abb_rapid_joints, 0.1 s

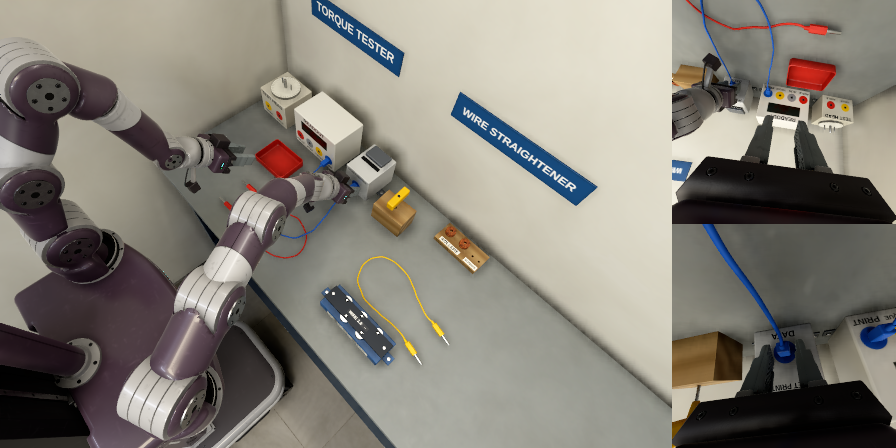R joints -25 76 -2 63 89 -17 -72, 698 31 53, 71 0 -70, -1 100 0, 32. L joints 5 11 18 135 -7 -32 3, 474 213 218, 75 0 -67, -1 100 0, 32. Torso joints 767. Base. Camera 222 -388 996, 33 33 -88, 74 -67 3
T_ROB_R: MoveAbsJ [-24.6,76.5,-2.1,63.1,89.3,-16.9,-71.9], vmax, fine, tool0;
T_ROB_R: g_MoveTo 31.8;
T_ROB_L: MoveAbsJ [5.3,10.8,18.4,134.6,-7.2,-32.2,2.9], vmax, fine, tool0;
T_ROB_L: g_MoveTo 31.8;
Set_torso [767.3];
Set_base [0.0,0.0,0.0];

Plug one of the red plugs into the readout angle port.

T_ROB_R: MoveAbsJ [-24.6,73.8,-0.6,65.1,86.5,-17.0,-68.9], vmax, fine, tool0;
T_ROB_L: MoveAbsJ [4.0,11.2,18.7,134.3,-2.6,-32.3,1.3], vmax, fine, tool0;
Set_base [0.1,0.1,0.0];
